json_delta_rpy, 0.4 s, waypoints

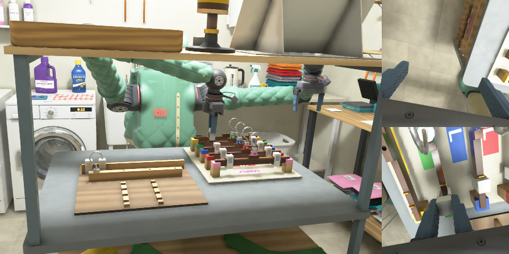R 544 109 127, 0 0 -100, 100 0 0, 20. L 516 565 208, 0 0 -100, 0 -100 0, 110. Base. Camera 1830 -345 500, -93 26 -26, 26 97 5

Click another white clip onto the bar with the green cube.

{"right": {"position": {"x": -0.7, "y": 0.2, "z": -29.5}, "rotation": {"roll": 0.0, "pitch": 0.1, "yaw": 0.5}, "grip": 0.00}, "left": {"position": {"x": 0.5, "y": 0.0, "z": -0.3}}}
